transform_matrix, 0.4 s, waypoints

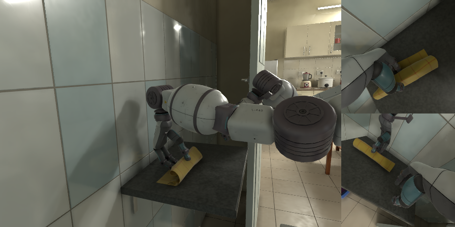R 715 -5 92, 1 0 -100, 100 9 1, 41, tips 21 27 154, 33 89 155, 9 88 154. L 878 197 41, -65 -2 -76, -76 -2 65, 32, tips 21 -27 154, 34 -80 155, 9 -80 154. Base. Camera 569 885 356, 44 -88 -17, -90 -44 -4
right matrix: -0.090 0.996 0.011 0.715 0.996 0.090 -0.003 -0.005 -0.003 0.010 -1.000 0.092; gripper: 0.041; thumb: 0.021 0.027 0.154; index: 0.033 0.089 0.155; middle: 0.009 0.088 0.154
left matrix: 0.025 -0.757 -0.653 0.878 -1.000 -0.017 -0.019 0.197 0.003 0.653 -0.757 0.041; gripper: 0.032; thumb: 0.021 -0.027 0.154; index: 0.034 -0.080 0.155; middle: 0.009 -0.080 0.154
base: 0.000 0.000 0.000

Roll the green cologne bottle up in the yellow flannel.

right matrix: -0.090 0.996 0.010 0.715 0.996 0.090 -0.003 -0.005 -0.004 0.010 -1.000 0.092; thumb: 0.021 0.028 0.154; middle: 0.009 0.089 0.154
left matrix: 0.033 -0.883 -0.468 0.890 -0.999 -0.029 -0.015 0.199 0.000 0.468 -0.884 0.049; gripper: 0.062; thumb: 0.021 -0.017 0.153; index: 0.034 -0.101 0.154; middle: 0.009 -0.099 0.154
base: 0.000 0.000 -0.001
